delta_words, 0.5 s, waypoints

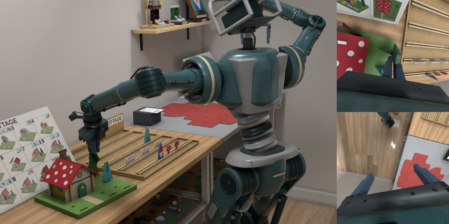R 408 253 2197, 0 100 1, -100 0 8, 110. L -296 577 1629, -6 93 36, 59 -26 76, 5. Base. Camera 1510, -1 26 97, 100 3 0

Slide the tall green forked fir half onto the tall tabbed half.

R right 0 tipaway 0 L left 6 down 2 near 6 tipnear 1 tipleft 1 close 5 B499500500
